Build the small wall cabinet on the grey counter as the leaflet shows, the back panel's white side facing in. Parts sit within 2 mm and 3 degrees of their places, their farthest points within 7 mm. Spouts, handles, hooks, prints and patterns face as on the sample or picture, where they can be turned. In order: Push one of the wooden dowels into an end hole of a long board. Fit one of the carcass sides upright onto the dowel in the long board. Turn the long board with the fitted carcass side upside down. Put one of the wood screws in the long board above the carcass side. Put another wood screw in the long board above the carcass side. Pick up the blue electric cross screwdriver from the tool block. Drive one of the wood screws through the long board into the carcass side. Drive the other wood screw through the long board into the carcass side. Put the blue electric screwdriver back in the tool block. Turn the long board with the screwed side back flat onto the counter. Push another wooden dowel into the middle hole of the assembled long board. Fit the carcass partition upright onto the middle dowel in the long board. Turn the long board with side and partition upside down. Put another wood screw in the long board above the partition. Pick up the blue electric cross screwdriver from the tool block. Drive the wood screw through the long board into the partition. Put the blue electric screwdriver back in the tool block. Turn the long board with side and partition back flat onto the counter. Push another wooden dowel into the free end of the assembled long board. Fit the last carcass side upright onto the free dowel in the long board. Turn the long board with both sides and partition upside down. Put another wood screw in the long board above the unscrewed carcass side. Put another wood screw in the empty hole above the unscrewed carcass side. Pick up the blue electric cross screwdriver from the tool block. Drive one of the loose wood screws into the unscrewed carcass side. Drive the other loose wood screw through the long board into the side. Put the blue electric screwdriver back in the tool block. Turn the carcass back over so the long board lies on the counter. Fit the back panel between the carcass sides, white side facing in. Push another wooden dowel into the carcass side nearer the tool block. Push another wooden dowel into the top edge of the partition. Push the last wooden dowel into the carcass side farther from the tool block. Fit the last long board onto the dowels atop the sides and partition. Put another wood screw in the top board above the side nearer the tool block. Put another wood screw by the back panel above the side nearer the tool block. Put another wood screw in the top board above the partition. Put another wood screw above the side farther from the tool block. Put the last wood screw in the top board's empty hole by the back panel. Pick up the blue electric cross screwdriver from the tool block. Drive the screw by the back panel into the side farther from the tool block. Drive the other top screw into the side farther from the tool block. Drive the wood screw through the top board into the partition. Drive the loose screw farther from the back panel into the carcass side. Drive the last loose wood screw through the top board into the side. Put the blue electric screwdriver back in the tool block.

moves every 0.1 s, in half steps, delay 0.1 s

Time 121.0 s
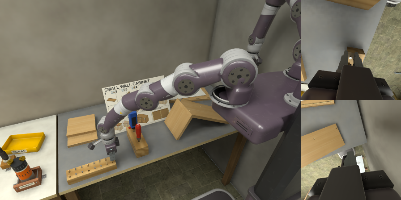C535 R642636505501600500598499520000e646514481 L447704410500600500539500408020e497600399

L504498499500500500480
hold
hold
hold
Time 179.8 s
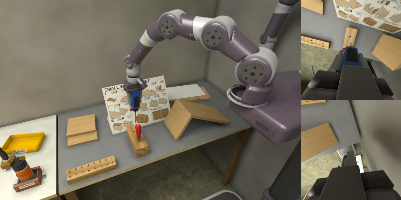C535 R656635503500600500598500519000e660513480 L476646452499600498590502544046e519541424

L492504500502502500500
hold
hold
hold
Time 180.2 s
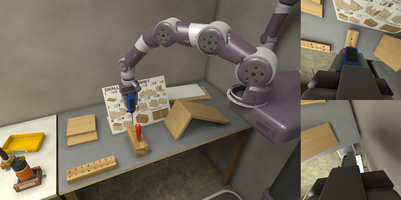C535 R656635503500600500598500519000e660513480 L472648452501600499591500542046e517546423

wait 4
R504500499
hold
hold
hold
L504510499
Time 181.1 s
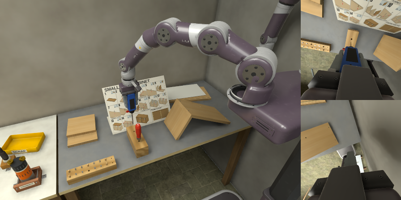C535 R656635503500600500598500519000e660513480 L472648452501600499591500542046e517546423

L506526500
L505540503500500500500
L505544503
L505540503
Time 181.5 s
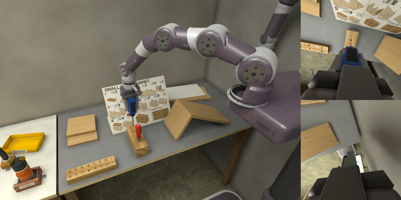C535 R656635503500600500598500519000e660513480 L473655452501600499591499542046e516551424

L504532501
R504498499 L504522499
L502514500
L502512500
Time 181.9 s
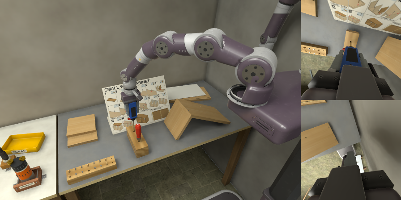C535 R656635504500600500598500519000e660513480 L473663453501600499591499542046e516558425

L502508500
hold
L502496500
hold
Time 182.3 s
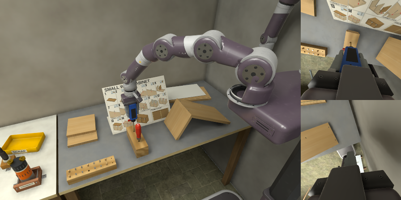C535 R656635504500600500598500519000e660513480 L473665453501600499591499542046e516561425

hold
L501506498
L501520498
L502532500
L502536500
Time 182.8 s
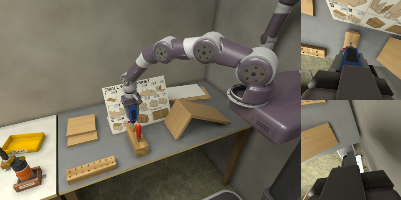C535 R656635504500600500598500519000e660513480 L473668453501600499591499542046e515563425

L502536500
L502534500
L502522500
L502512501
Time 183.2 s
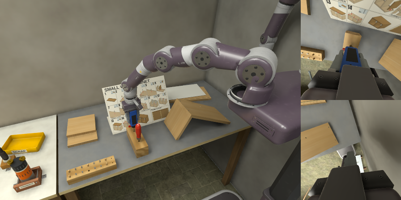C535 R656635504500600500598500519000e660513480 L473677452502600498591499542046e516572425

hold
hold
hold
L502498500502500501520
hold
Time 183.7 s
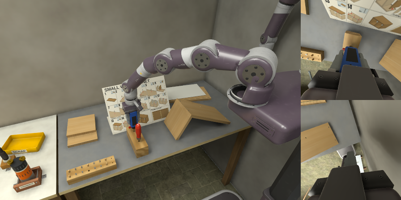C535 R656635504500600500598500519000e660513480 L473678453501600498591500542046e516575425

hold
hold
hold
hold
R489506497501502506500 L502488500
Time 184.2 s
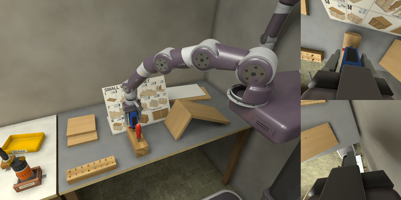C535 R656635504500600500598500519000e660513480 L473678453501600499591500542066e516574425

R476518494501502512500 L502476500
R467532490501502518500 L502462500
R460544489502502524500 L503454497
R455558487503504528500 L503448497
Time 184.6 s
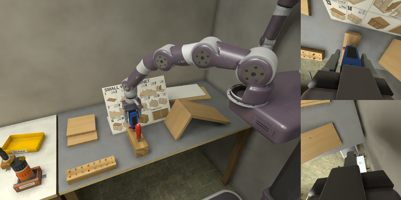C535 R651639503492600500598508518000e660516482 L473674453501600499591500542066e516569425

R452572481504504532500 L505442495500500498500
R451584477503504536500 L507434494501500498500
R450594475503504538500 L525436492505500497500
R452604475504504534500 L545440491509498494500
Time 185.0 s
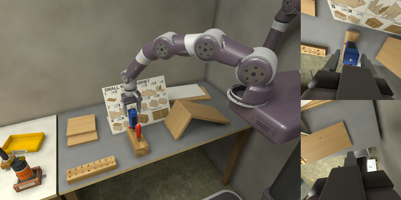C535 R640655500469595503594530516000e661534479 L473662452501600500591499542066e516557424

R465610476504504524500 L576454491512498491500
R480612476502502516500 L604468494515498488500
R495602481 L622480502519496487500
R504586483 L632486510521496486500
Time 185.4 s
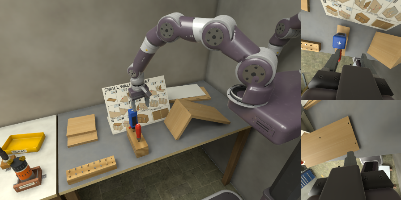C535 R632679496453588505587546515000e662561477 L488652451506599509590490542066e520539422

R507560488 L635492513521496484500
R506536492 L635496513521496484500
R503516495 L634506518521498484500
L630516523521498484500
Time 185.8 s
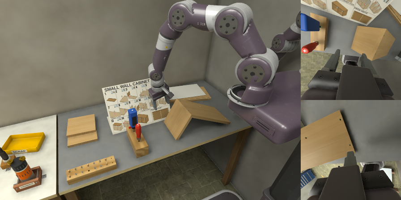C535 R633693493452587505587547515000e663575476 L516650453515596524587476543066e530531421

L618522526521496486500
L601524526518498489500
L577520518514498490500
L548512511
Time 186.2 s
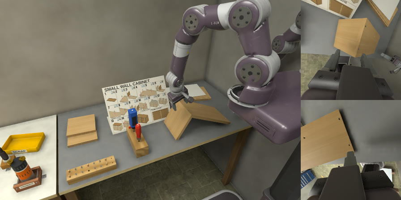C535 R633694493452587505587547515000e662576476 L541655458523590537583462540066e542536421

L522504505505500497500
hold
hold
hold
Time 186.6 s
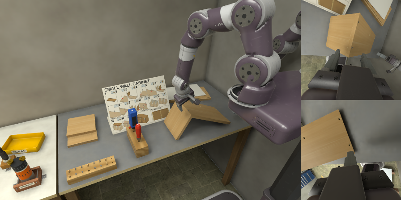C535 R633694493452587505587547515000e662576476 L548656460525588541582458539066e546539421

hold
R500512500 L502510500500500500460
R496530501 L500522500500500500460
R495548503 L500534500500500500460
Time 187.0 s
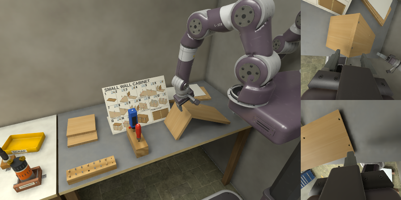C535 R632695493452587505587547515000e662577476 L548657460525588541582458539064e545540422

R493560504 L498542500500500500467
R492556502 L500544502
R494544500 L504540501
R493530498 L508532500
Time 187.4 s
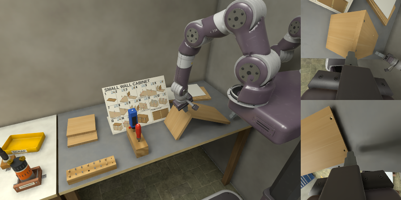C535 R631707494452587505587547515000e661589476 L547666461526588541582458539000e544548423

R490516494 L511524501
R488502493 L514516505
R488494493 L516512504
R486492493500502502500 L516508504
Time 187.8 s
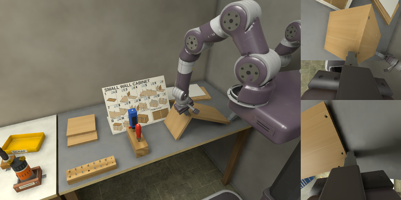C535 R628711493452588505587547515000e659594474 L549672461526588541582458539000e545554424

R486492493 L516508504
R486492493
R486492493
hold
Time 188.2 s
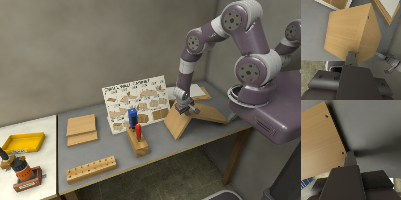C535 R628711493453588507588545515000e658593473 L550672462524588540582459539000e546554425

L517508502
R486490493
R486482493 L512506499
R484470494496498509500 L508504498502500493500
R482452494494496516500 L500502494504500491500
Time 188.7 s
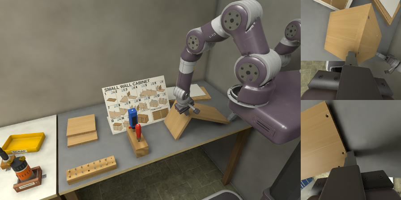C535 R628710493454589507588545515000e658592473 L549672462524588540583460539000e546554425

R479438491493496520500 L495500489503502489500
R477430491491496523500 L493500487503500489500
R475428490491494523500 L491500488503500489500
R475430490492496518500 L491500488503500489500
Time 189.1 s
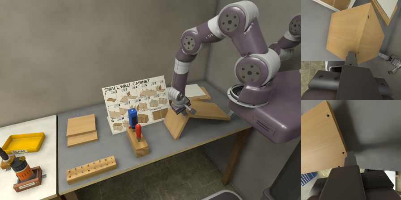C535 R626700493447584503584552516000e660584476 L545671460528586542581455538000e541553423

R474434488495498514500 L491500488503500489500
R474434486 L491500488503500489500
R472436486498498507500 L491502488503500489500
R471438485 L491502488504500491500
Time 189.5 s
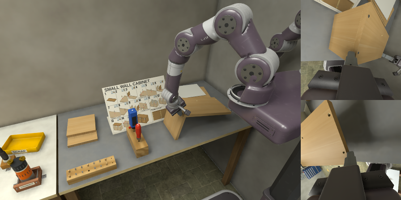C535 R623686492442581500580558517000e660573477 L539670458533584543578450537000e534554420

R469440485497500505500 L491502488504500491500
R469442485499500502500 L491502490503500489500
R469442485 L491498490503500489500
R474440488499500502500 L496486493
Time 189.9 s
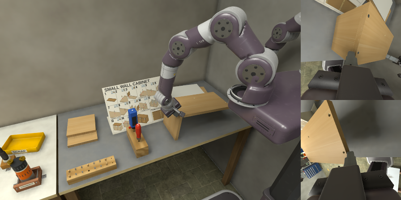C535 R619674490442582500580557518000e657560474 L534669456537581545576445536000e529556417

R479440491499500502500 L503470495502500493500
R486438493 L512454497
R492438494497500505500 L516442498500500494500
R493442498492500502500 L517442502494500493500
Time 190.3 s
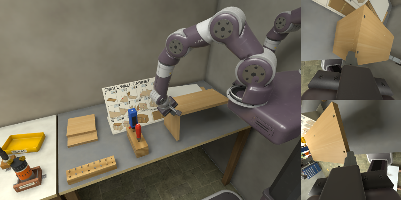C535 R616662489444583500581555518000e655548471 L530664455539580546574443536000e527552415

R490448501485500500500 L516448504487498491500
R485462508474498496500e492480508 L515466509478498485500e495468530
R484478510467498494500 L516482513473500482500
R485492508467498492500 L517490512470500481500
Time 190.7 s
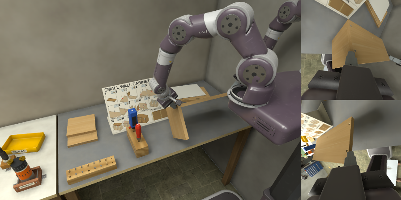C535 R616651490447584491583554513000e654539472 L530654455541583538572445543000e528542418

R487498505469498493500 L517494510473498482500
R490498501479500497500 L516496506482498486500
R493498496487502499500 L517496502491498490500
R494496491
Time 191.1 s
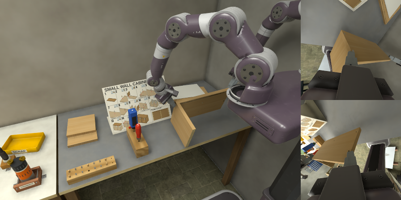C535 R615651494454585474587549503000e651540479 L530654457548585522567449554000e527542424

hold
R494496491497500505500 L516494500500500494500
L517494502
hold
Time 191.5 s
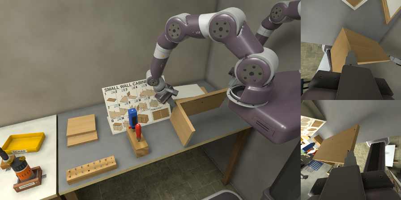C535 R615651493454584472588548503000e651541480 L530654457548585520567449555000e527543425

hold
hold
hold
R490500494 L515496502
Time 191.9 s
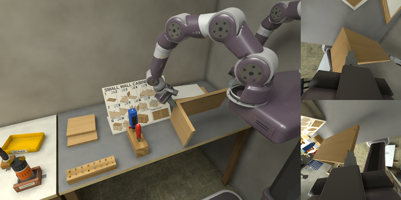C535 R615651494454584472588548503000e651541480 L530654457548585520567449555000e527543425

R489504499 L512502507
R487510505 L510508514
R485516512 L509512518
R483516515 L509514520
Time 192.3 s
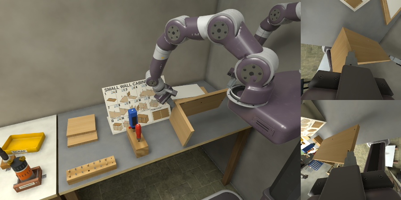C535 R614653496454584472588548503000e651543481 L529656459548585520567449555000e527545426

R485516514 L509516520
R485516514 L507516521
R485518512 L507514521
R483518515499502504500 L506514523
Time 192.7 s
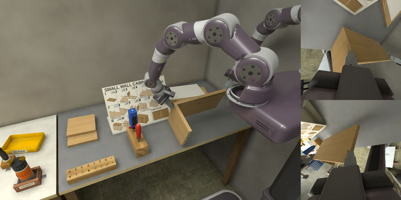C535 R612657501454584472588548503000e650548484 L527660464548585520567449555000e526550428

R482518519501502506500 L504516526505500497500
R478520526508502508500 L502518532512500499500
R475522533515502511500 L500520539517498502500
R474526535520500514500 L497524544522498505500
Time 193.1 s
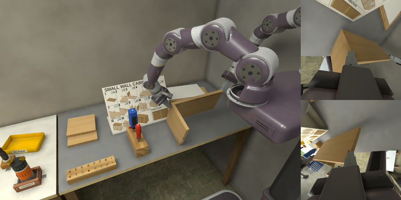C535 R610662507452585476586550505000e649554486 L525665470547585525568448552000e526557430

R474530535524500515500 L496528542528500505500
R478532526526500514500 L501530535529500507500
R485530514522500513500 L505530521524500506500
R490522502513500511500 L511522510517502502500
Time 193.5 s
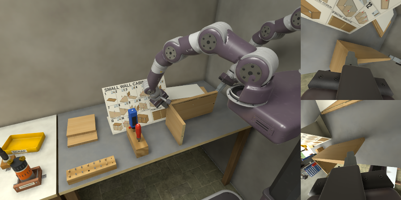C535 R606669516446584491583554515000e649562485 L521672479540582540571444542000e526565430

R493512498506502507500 L513512501
R495504495 L513502501503500497500
R494500493499500504500
hold
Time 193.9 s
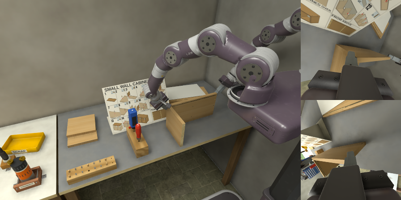C535 R606672516444583496581555517000e649566484 L521674479539580545572443539000e526569429

hold
R497496497 L505500497
R504496499 L500500494
R511496501503500503500 L497500486504500499500
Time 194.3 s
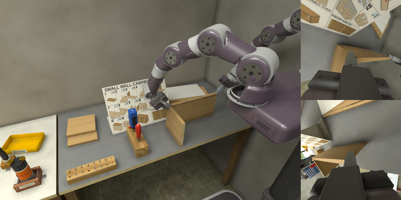C535 R606673517444583495581556517000e650566484 L521674479540580545572443539000e526569429

R517496504508500506500 L496500474509500502500
R515496502519500510500 L506496451523500509500
R508496500528500512500 L524494432534500514500
R505496497528500512500 L528492433535500516500
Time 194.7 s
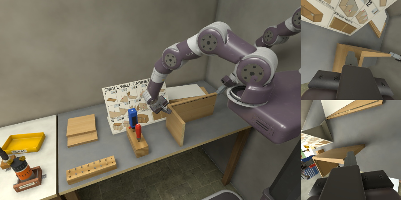C535 R608672518440580504578558523000e653567482 L521675472537576554574441532000e525569423

R503496497523500511500 L524494449528502514500
R502496500514500507500 L514498474516502506500
hold
L502498500
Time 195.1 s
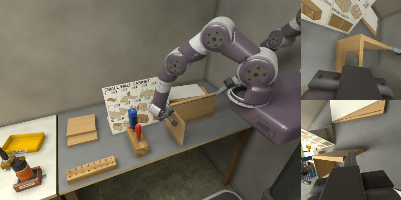C535 R609672517435575515575559532000e655569476 L525674462532568566579442522000e526569413

R500500500
hold
hold
hold
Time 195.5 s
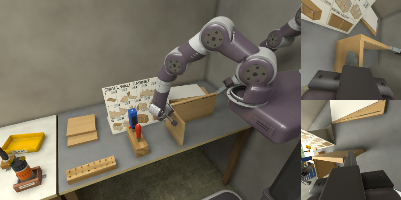C535 R609672518435575515575559532000e655569476 L525674463532568566579442522000e526569412

hold
hold
hold
hold
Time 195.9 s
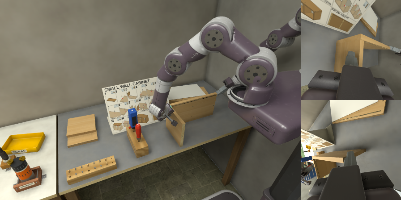C535 R609672518435575515575559532000e655569476 L525674463532568566578442522000e526569412

hold
R500498498
hold
R502498500
hold
R500498498 L502498501
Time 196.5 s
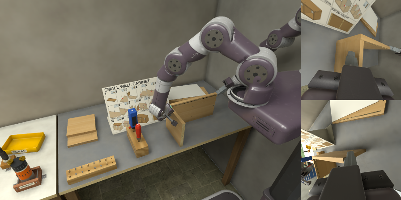C535 R609672518435575515575559532000e655569476 L525674463532568566578442522000e526569412

R497500497 L503498505
R493500496500502500500 L506498509500502502500
R488500495 L511496510
R488498493 L515496509
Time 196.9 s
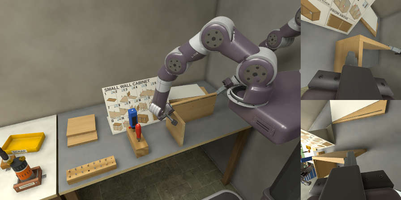C535 R607672517435575515575559531000e654569475 L525674464532568566579443521000e526569413

R488498493 L516498506
R487498491 L518498506
R485498489 L518498506
R486498487 L518498506
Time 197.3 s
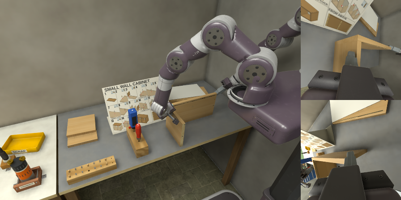C535 R606672517436575516576558531000e653569475 L527674465531569566580444522000e528568414

hold
hold
hold
hold
R488500493495498503500 L515496511500500494500
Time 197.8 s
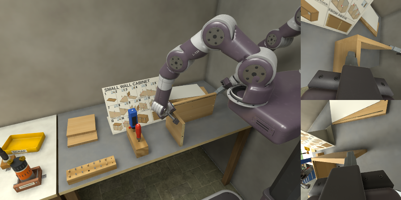C535 R605672517437576517576557531000e652569474 L527674465530570565580445522000e528568415

R485502500490498501500 L512494515496500491500
R483504506484498500500 L510490524489502490500
R481508515477498498500 L506486533483500488500
R477512522474498496500 L503486543480500486500
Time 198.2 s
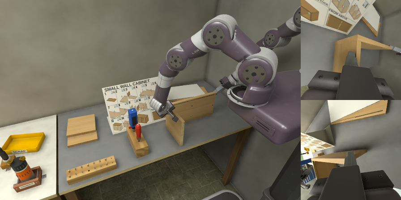C535 R604672520438578513577557527000e651569478 L526673467532572561579444525000e528566417

R476514527472498495500 L499486552480500485500
R474518529476498496500 L497488554482500486500
R475520531483498496500 L496488559487500489500
R476522529 L496490557
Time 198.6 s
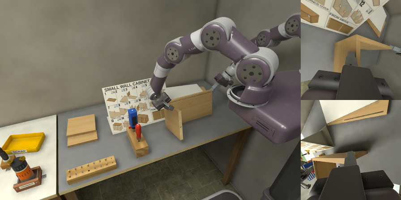C535 R600674529443582499581556518000e647574488 L522671477537579549575444535000e527564426

R478522526497500503500 L497492554
R481516513 L504494540505498497500
R486510501 L508494525
hold
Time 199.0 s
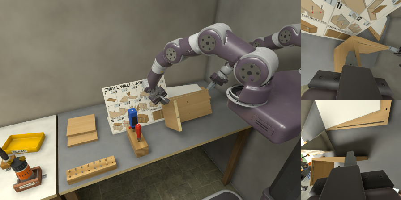C535 R597678537444583496581556516000e646584490 L519670487537580546575444536000e527567431

L515496509503500495500
hold
L516496504
hold
